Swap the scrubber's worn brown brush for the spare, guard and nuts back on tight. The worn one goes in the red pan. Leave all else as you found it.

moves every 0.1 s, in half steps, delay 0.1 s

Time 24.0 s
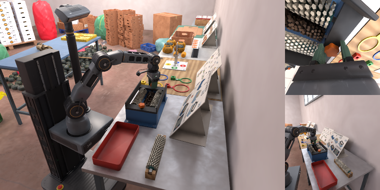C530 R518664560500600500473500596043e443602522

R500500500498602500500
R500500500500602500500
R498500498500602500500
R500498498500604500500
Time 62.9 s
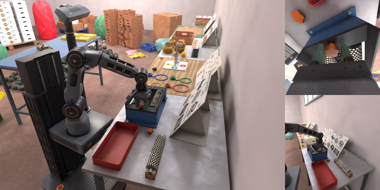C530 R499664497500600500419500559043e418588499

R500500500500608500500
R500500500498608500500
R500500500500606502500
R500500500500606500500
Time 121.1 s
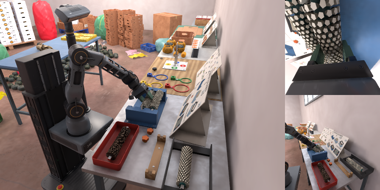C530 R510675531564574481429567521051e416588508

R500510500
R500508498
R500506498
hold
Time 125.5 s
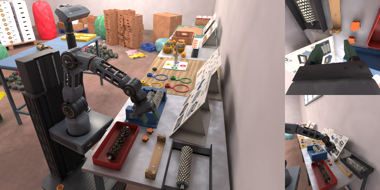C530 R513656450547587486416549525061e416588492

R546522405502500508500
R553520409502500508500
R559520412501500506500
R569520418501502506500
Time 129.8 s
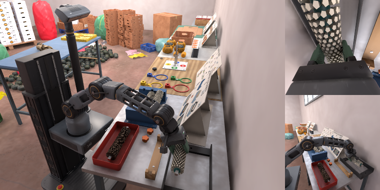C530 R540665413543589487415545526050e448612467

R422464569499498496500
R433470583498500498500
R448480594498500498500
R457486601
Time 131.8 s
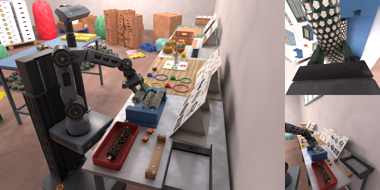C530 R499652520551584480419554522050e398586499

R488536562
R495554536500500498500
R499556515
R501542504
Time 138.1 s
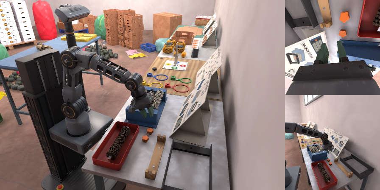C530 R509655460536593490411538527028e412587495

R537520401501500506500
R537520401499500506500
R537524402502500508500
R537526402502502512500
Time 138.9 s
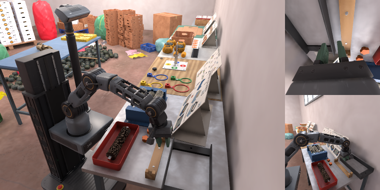C530 R525666418520598494406521528028e443606470

R521546465504500520500
R512536487503500514500
R506520499502502508500
hold
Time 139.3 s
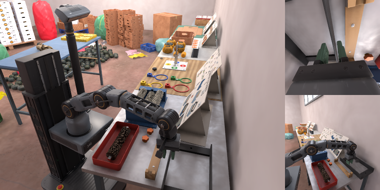C530 R529675412507600498404507528028e455625461

hold
hold
R500510500501498504500
R498522500502498510495
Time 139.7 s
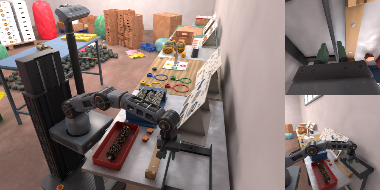C530 R529675412506600498404506529028e456626461

R498536500502500510500
R498540500501502506500
R500538500503500504500
R500534500
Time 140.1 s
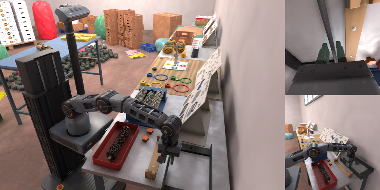C530 R529682412500600500404500529023e458631460

R500520500500500500500
hold
hold
R500500500500500500477
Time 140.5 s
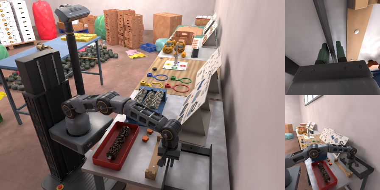C530 R529686412500600500404500529023e458632459

hold
hold
hold
hold
hold
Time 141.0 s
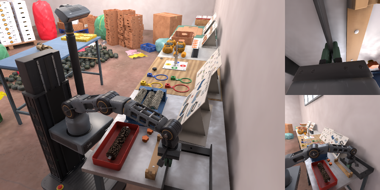C530 R529686412500600500404500529006e458632459

hold
hold
R498480500500500498500
R494458501499500494500
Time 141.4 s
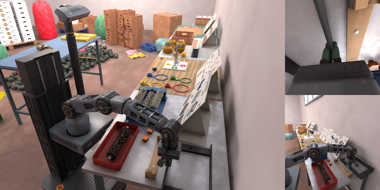C530 R529686412500600500404500529006e458632459

R490428502495500487500
R482408504494500483500
R459408510495500485500
R434424518498500490500
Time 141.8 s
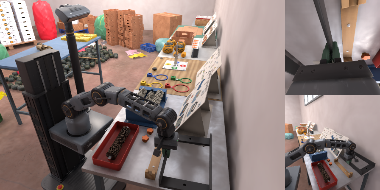C530 R525670413508600497405509528006e453621462

R413442522
R401458527
R396466530
R399466537
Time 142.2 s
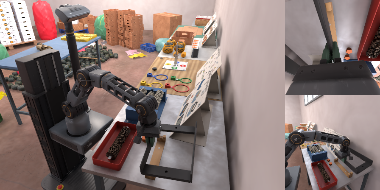C530 R506659418511599497405511528006e437602471

R409468552500500502500
R422470569
R440476586500500502500
R455482599500500502500
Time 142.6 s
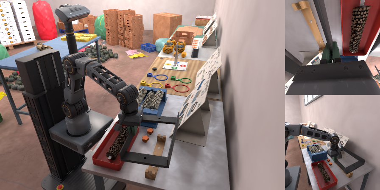C530 R487653430510599497405510528006e419590483

R475488607501500504500
R490492610
R501494612502500502500
R505494611502500502500
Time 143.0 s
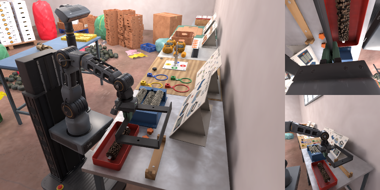C530 R482651454507600497405508529006e407586495

R507496611
R507496613502498502500
R507496613
R507496611502500502500
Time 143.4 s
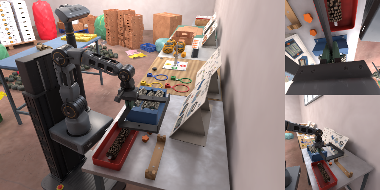C530 R483650478505600498404505529006e400586500

R505496613
R507496613500500502500
R507496613
R509496613502498502500
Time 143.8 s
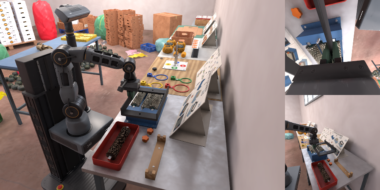C530 R484650502502600498404503529006e399586500

R507496613
R507498611502500502500
R506500597
R506506580
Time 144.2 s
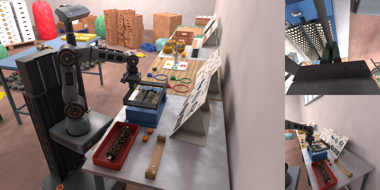C530 R485650526500600500404500529006e404586501

R504520550
R503528524500500500500
R502518508
R503504504
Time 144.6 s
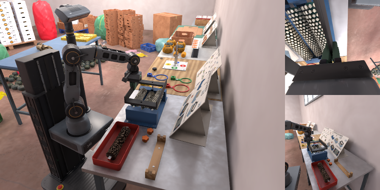C530 R486655535499600500404499529006e409586504

hold
hold
hold
R500498500499500496500
R500500502
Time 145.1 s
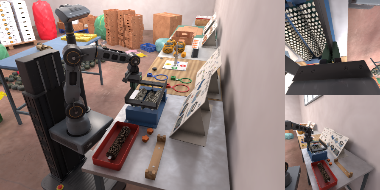C530 R486655535499600500404499529006e409586504

R500502502
R502504502
R502504500
R500506500
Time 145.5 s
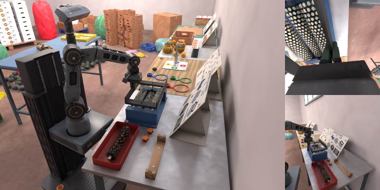C530 R486656536500600500404500529006e409586504

R500506500
R500506500
R500506500
hold
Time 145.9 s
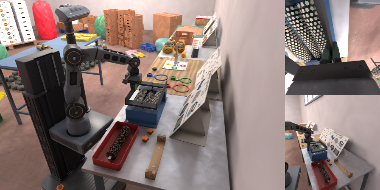C530 R486658536500600500404500529006e410587504

hold
hold
R500506498
R500516498
R502520500
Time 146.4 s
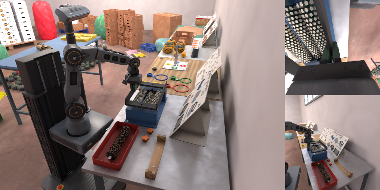C530 R486659536500600500404500529006e410587504

R500520500
R500516500
R500512500
hold
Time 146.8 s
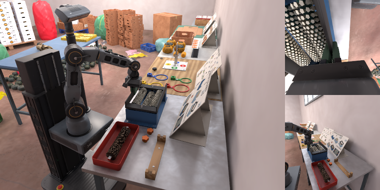C530 R486663536500600500404500529006e411587505

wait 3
R500500500
R500502500
hold
hold
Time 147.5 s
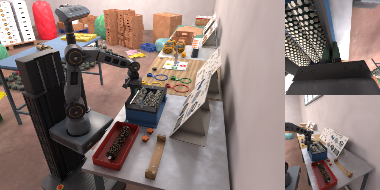C530 R486664536501600500404501529006e411587505

R500498500
hold
hold
hold
R500500500500500500518
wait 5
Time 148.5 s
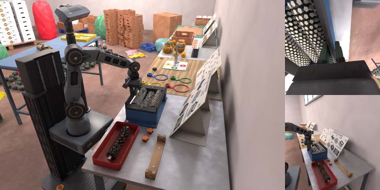C530 R486665536501600500404501529022e411587505

hold
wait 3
R500484498
R500464498500500502500
R500444498
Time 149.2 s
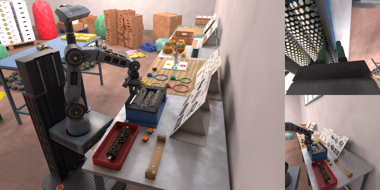C530 R486662536501600500404500529024e411587505

R503434493500500498532
R509442476499500494500
R517458456500500488500
R528478429500500482500
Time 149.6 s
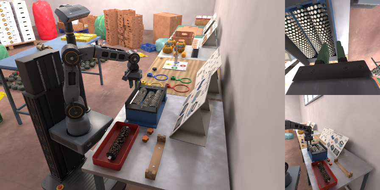C530 R488650532503600500404503529024e408586503

R532490410499500476500
R537496402499500476500
R537498401499500476500
R536500399498500480500
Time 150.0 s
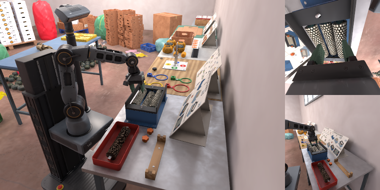C530 R495647513520598500406519529056e402586500

R534502399497500484500
R536506399494500491500
R534510397493500497500
R533524401493502506500
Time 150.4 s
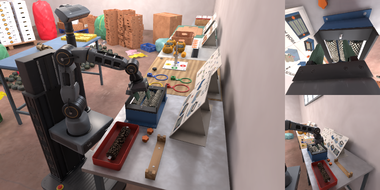C530 R502648491529596498408528528056e403586500

R526542411495502513500
R520568430501500522500
R512586449504500530500
R507592464505500532500
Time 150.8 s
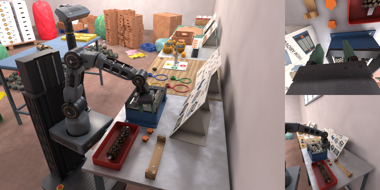C530 R507659473517599497406517528056e417588496

R505584474505500525500
R503564485503500516500
R499546494
R500522498
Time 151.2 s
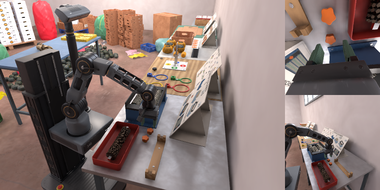C530 R508675468500600500404500528056e432593490

R500506500500500500500
hold
hold
hold
R504498499500506500500
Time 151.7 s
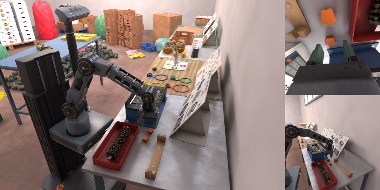C530 R508677468500600500404500528056e433594490

R510498500500510500494
R510510500500510500500
R508524500500506500500
R504538499
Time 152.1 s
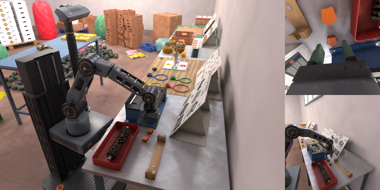C530 R510678468500600500406500534050e434595490

R500546500500500500496
R500542500
R500530500
R500514500
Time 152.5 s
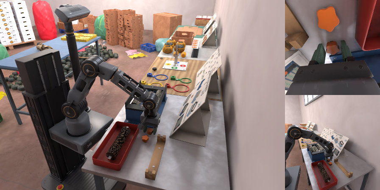C530 R510687468500600500406500535046e438597489

hold
R500500500
R500500500500500500460
R500500500500500500460
R500500500500500500460
hold
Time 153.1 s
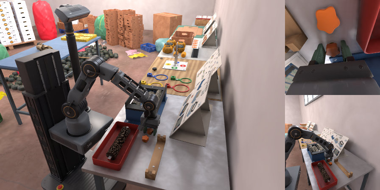C530 R510688468500600500406500535044e439597489

R500500500500500500460
hold
hold
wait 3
R500482500
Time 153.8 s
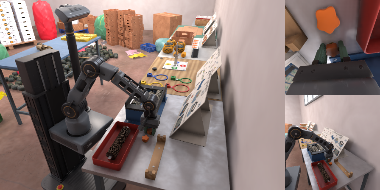C530 R510688468500600500406500535034e439597489

R500460500
R500434500
R500416500
R498410502500498498500
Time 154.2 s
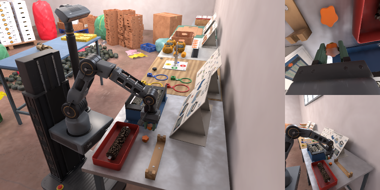C530 R510678468500600500406500535034e435595490

R501418504497492496500
R502438510496484493500
R505456513496478489500
R504464518493472487500
